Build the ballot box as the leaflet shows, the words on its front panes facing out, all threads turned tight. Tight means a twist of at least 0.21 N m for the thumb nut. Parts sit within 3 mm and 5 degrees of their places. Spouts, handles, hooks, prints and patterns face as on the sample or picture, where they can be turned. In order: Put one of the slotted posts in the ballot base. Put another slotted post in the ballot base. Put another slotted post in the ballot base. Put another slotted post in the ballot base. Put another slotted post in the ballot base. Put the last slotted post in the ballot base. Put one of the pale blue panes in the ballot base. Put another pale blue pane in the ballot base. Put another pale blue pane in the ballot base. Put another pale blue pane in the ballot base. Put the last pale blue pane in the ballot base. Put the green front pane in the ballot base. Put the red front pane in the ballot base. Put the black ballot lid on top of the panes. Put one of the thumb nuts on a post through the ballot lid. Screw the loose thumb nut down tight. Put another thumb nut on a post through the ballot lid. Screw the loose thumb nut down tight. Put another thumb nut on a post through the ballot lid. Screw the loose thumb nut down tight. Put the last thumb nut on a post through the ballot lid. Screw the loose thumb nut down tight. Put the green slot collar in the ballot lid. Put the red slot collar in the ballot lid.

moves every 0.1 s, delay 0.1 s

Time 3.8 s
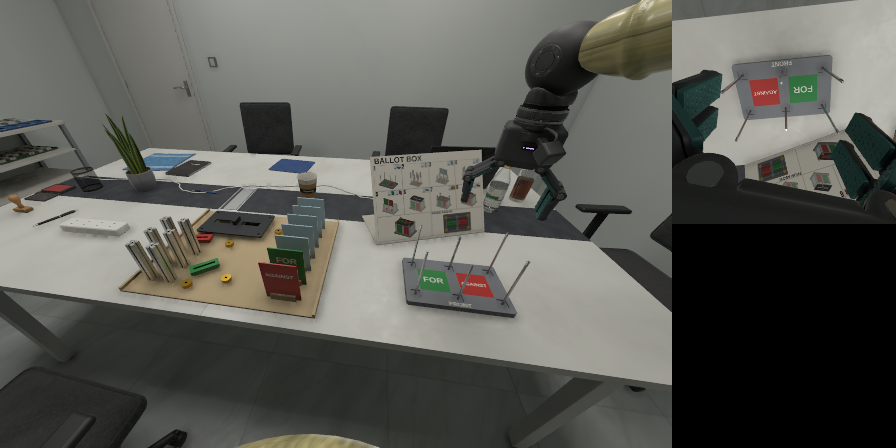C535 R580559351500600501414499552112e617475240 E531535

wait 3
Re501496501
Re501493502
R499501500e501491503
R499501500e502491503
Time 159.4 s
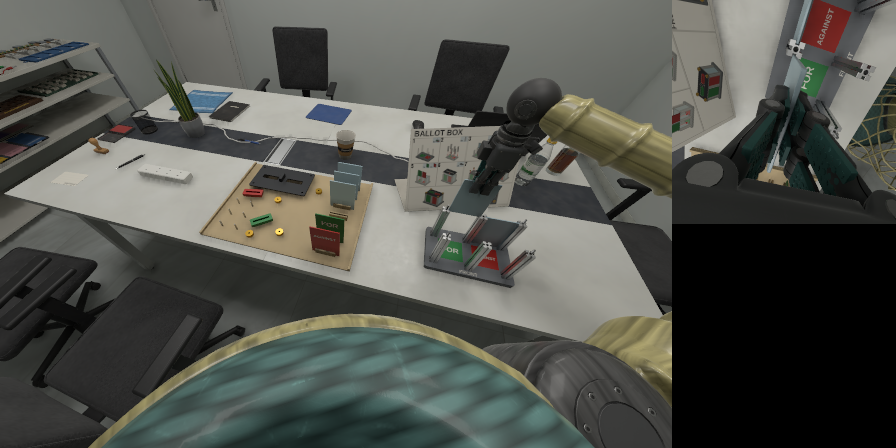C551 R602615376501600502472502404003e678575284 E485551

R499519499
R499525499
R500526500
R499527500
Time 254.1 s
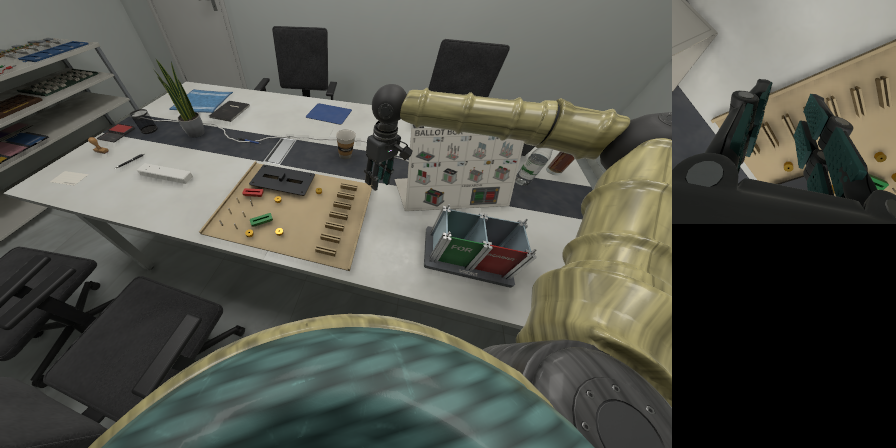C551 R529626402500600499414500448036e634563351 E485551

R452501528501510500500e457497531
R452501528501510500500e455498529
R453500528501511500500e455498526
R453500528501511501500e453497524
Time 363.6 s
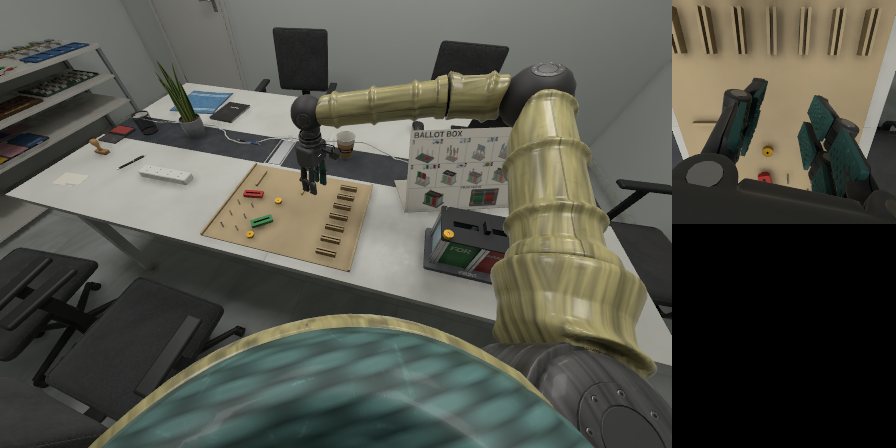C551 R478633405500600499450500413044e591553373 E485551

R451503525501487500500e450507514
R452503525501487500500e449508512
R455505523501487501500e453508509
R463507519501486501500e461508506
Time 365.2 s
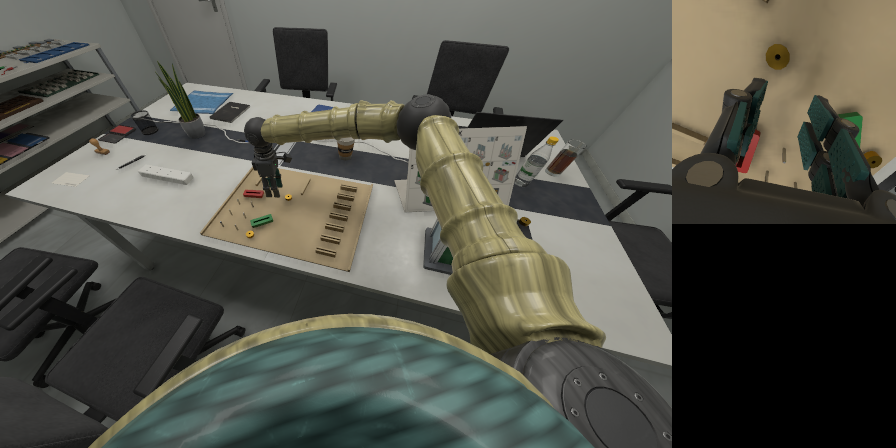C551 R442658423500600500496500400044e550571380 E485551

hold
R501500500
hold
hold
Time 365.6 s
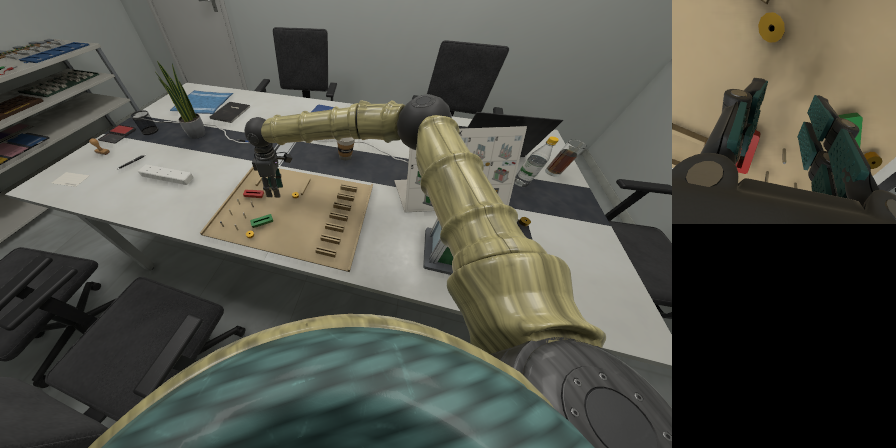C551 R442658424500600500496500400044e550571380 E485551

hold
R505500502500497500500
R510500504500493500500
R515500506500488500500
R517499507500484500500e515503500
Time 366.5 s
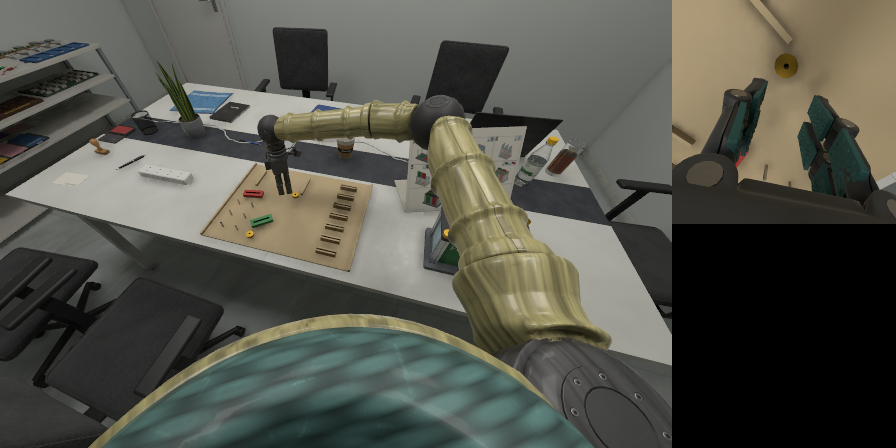C551 R453658428500600500530500404044e560571380 E485551

R515500507500487500500e513503499
R512500505500491500500
R506500503
hold
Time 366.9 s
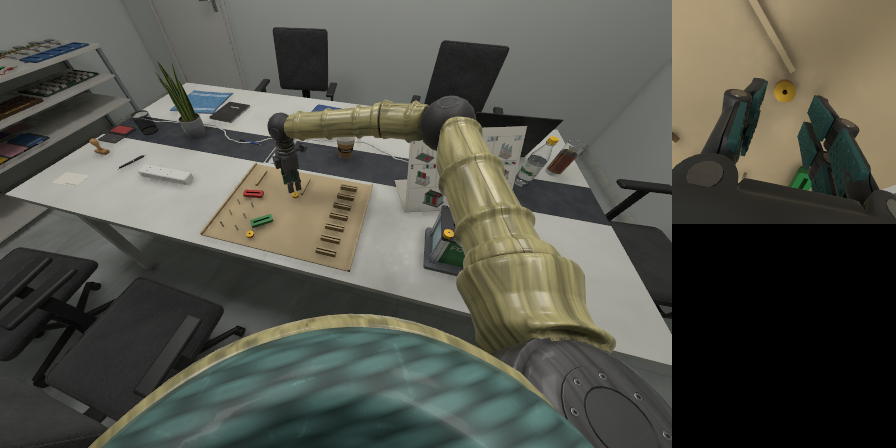C551 R459658431500600500546500411044e564572380 E485551

hold
R500500499
R501501499
R500506500500501500500
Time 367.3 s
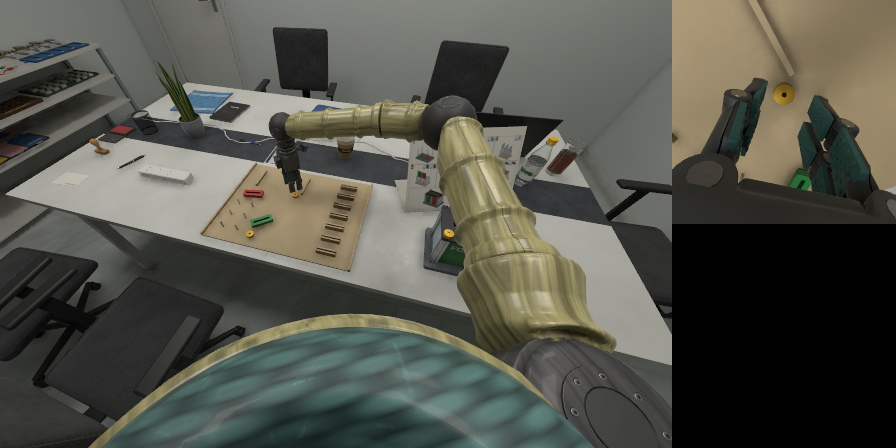C551 R459658431500600500546500411044e564572380 E485551

R499512500500502500500
R500521500500505500500
R500527500500506500500
R500522499500505500500e498515500
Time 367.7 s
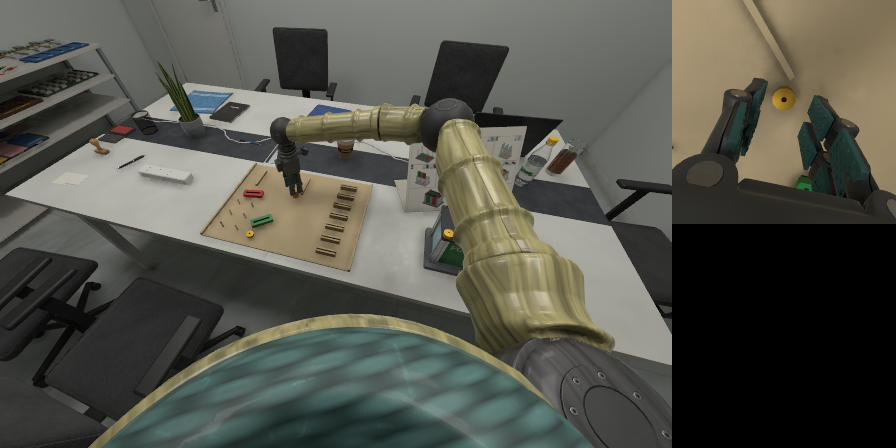C551 R459665431500600500541500409044e562575380 E485551

R500512499
R500505500500501500500
hold
hold
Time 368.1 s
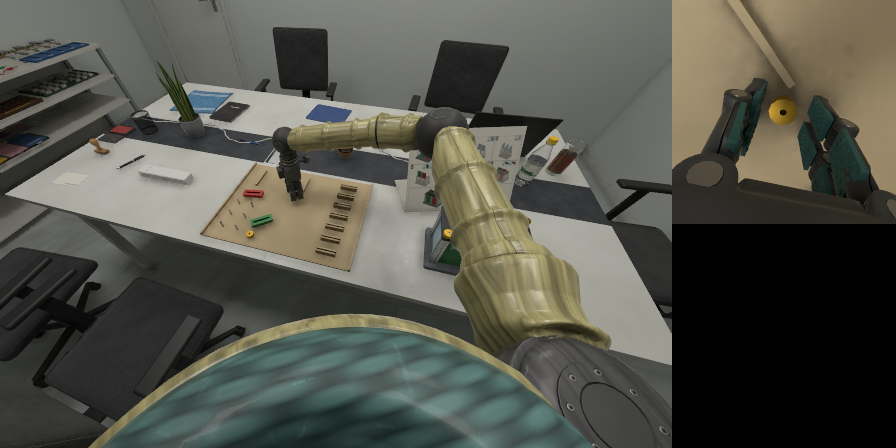C551 R459670431500600500538500408044e562578380 E485551

R500499500500500500460
R500499500500500500460
R500500500500500500460
hold
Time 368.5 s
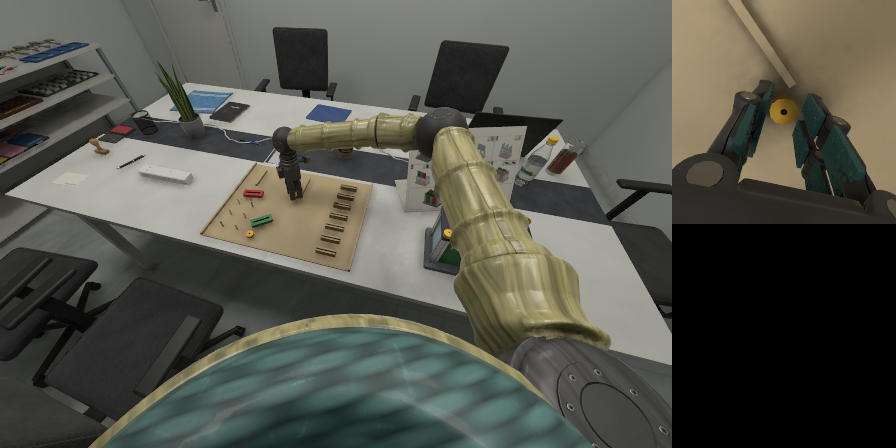C551 R459670431500600499538500408025e562578380 E485551

hold
hold
R500495500
R500488500
R500476499
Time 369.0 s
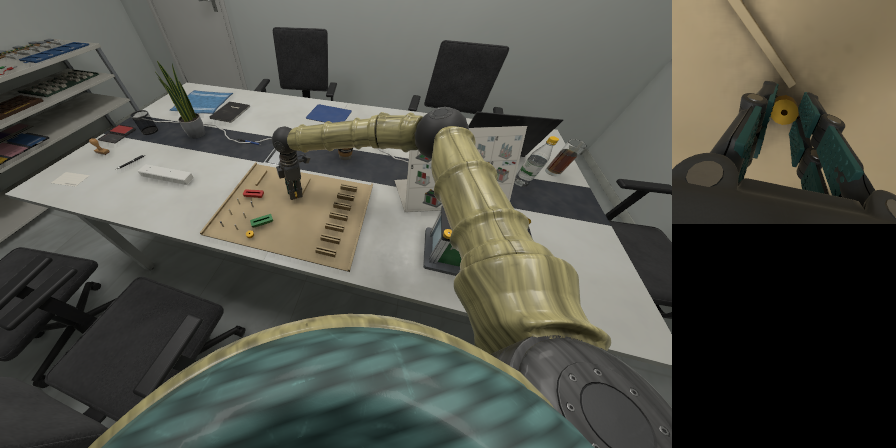C551 R459669431500600500538500408025e562576380 E485551

R500465499e504483500
R499454500500497500500e506479499
R500449500500495500500e505476499
R501446499500494500500e506472498
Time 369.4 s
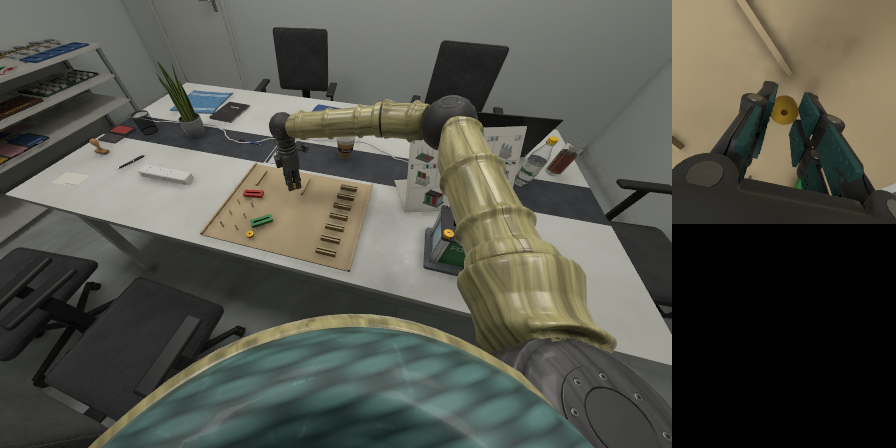C551 R459653431500600500541500409025e565567379 E485551

R504447497500493500500e509474497
R510448495500493499500e513475496
R517451492499493499500e520475494
R525457486499492500500e530478492
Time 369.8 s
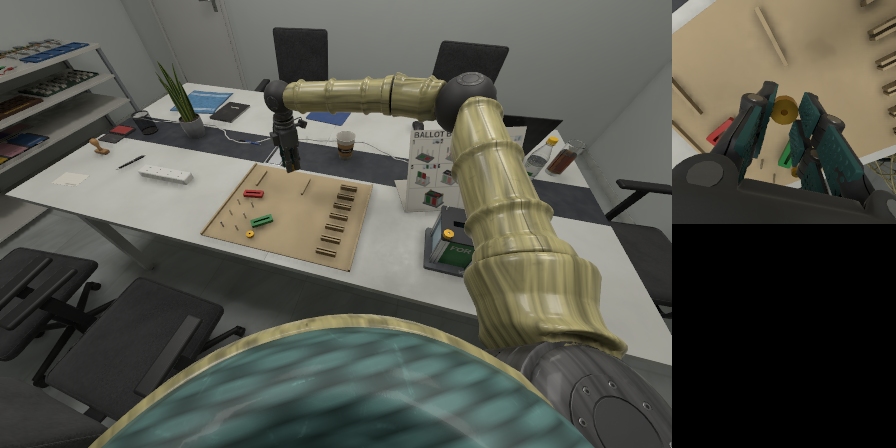C551 R462630429500600500550500413025e571556378 E485551

R534465481499492500500e539484490
R542476478499491500500e545489488
R546486477499489500500e549494486
R547494475499490499500e549498484
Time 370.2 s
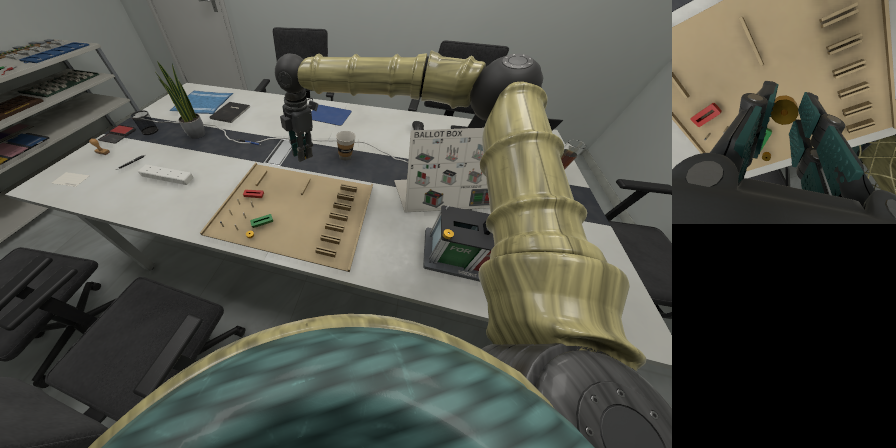C551 R478616421500600501561501421025e591550372 E485551

R548498474499492499500e549501482
R548500474499493500500e549503480
R548500474499493500500e548504478
R548501474499493499500e547505476
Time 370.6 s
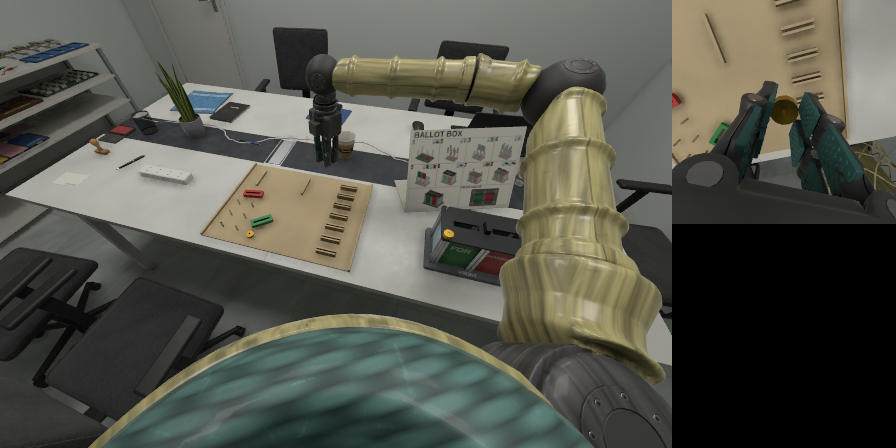C551 R499615410500600501571501429025e613551363 E485551

R548501474499493499500e547505473
R548500474499493500500e547506470
R547500475499494500500e544507469
R548501474500494499500e544508466
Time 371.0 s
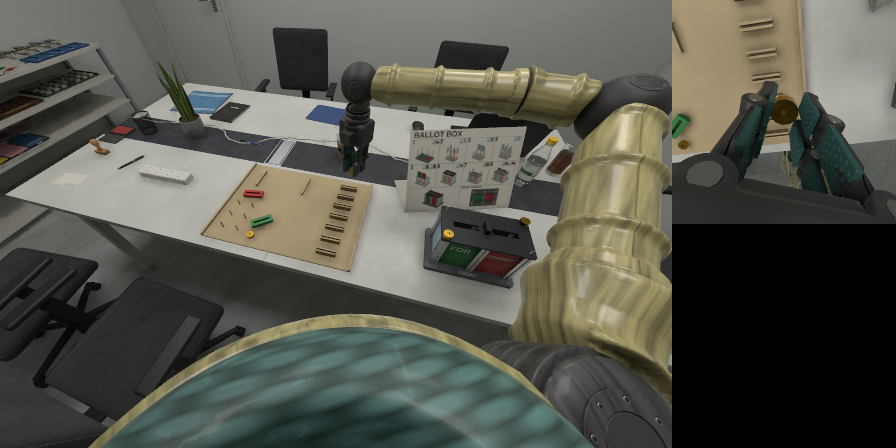C551 R520615399500600501578501437025e633554350 E485551

R548501474500493499500e542509464
R548501474499493500500e542511461
R547500475499493500500e539513460
R548501475499493499500
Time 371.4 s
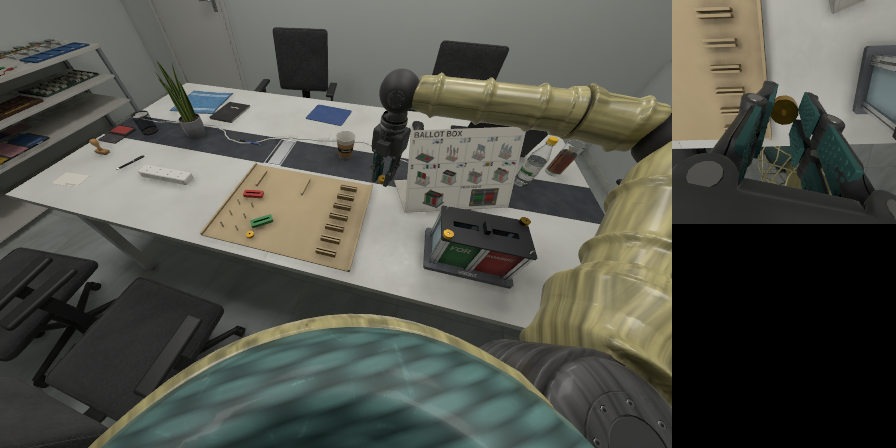C551 R541615387500600501584501445025e651558333 E485551

R548501474499493499500
R547500474499493500500
R548500474500493500500
R548501474500494499500
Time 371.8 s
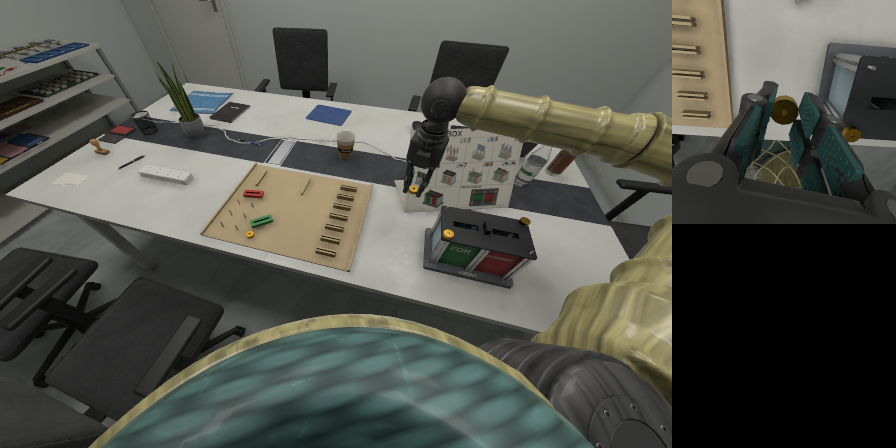C551 R562615376500600501589501455025e667565312 E485551

R548500474499494499500
R548500475499493500500
R548500474500493500500
R548500474500493499500
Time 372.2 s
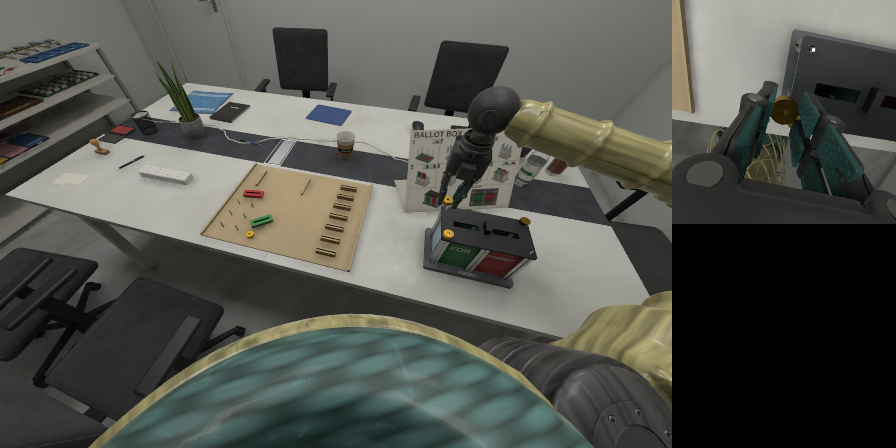C551 R583615365499600501593501464025e677575287 E485551

R547500475499493499500
R547500475499493499500e510520444
R548500475500493499500
R548500475500494499500
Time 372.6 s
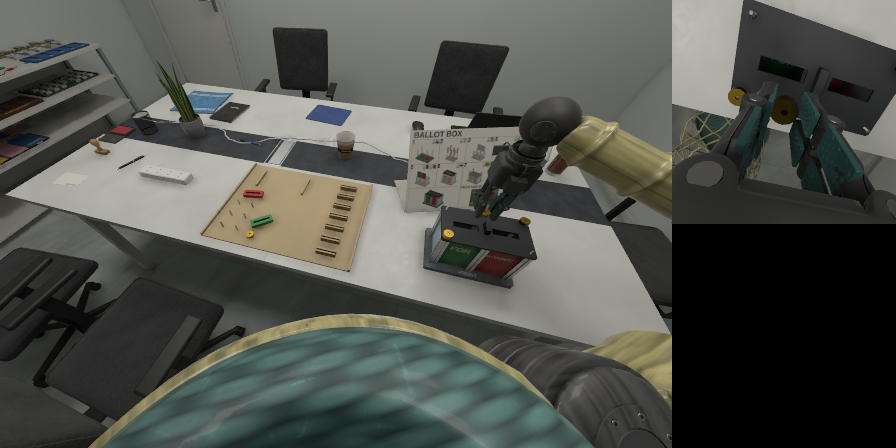C551 R604615354500600501597500474025e681585262 E485551

R548501475500494500500
R546501476499495500500
R543501477499496499500
R535505481e497503461
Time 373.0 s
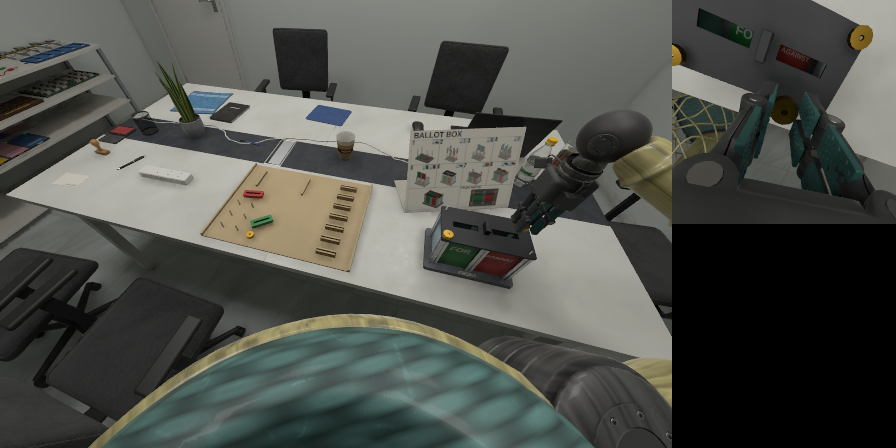C551 R624616343499600501598501482025e680594240 E485551

R525510486e498492468
R514511493e500489477
R505511497e500490488
R501508499500500500500e500494494
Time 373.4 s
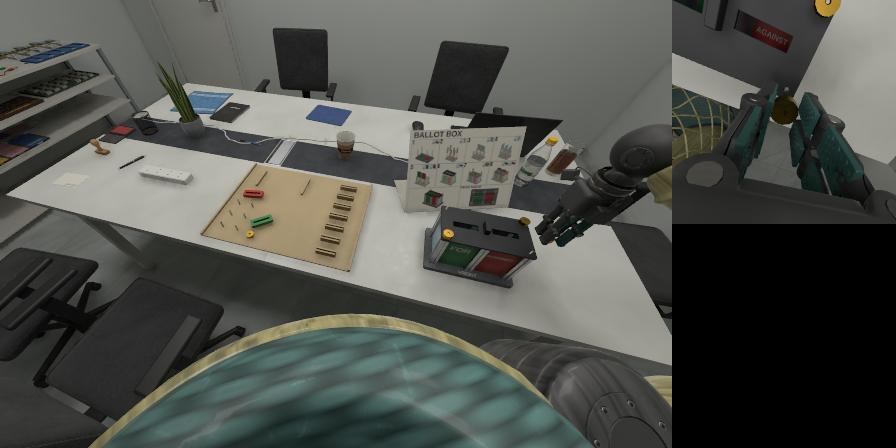C551 R634619338500600501599500483025e680591231 E485551

hold
hold
hold
hold
